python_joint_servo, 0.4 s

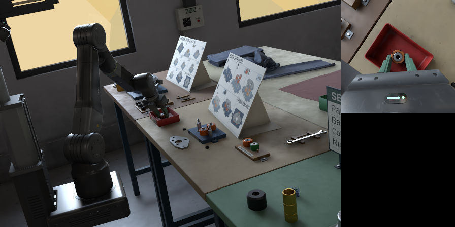R joints -53 34 97 -8 24 14, 449 385 29, 30 30 -90, 71 -70 0, 37. Torso joints 411. Base. Camera 116 -1507 697, 18 93 -33, 95 -25 -17
arm.servo_j([-0.921, 0.591, 1.687, -0.139, 0.424, 0.239])
arm.gripper.move(0.037)
torso.move(0.411)
base.move(0.000, 0.000, 0.000)

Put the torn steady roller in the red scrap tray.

arm.servo_j([-0.917, 0.602, 1.691, -0.131, 0.406, 0.231])
arm.gripper.move(0.054)
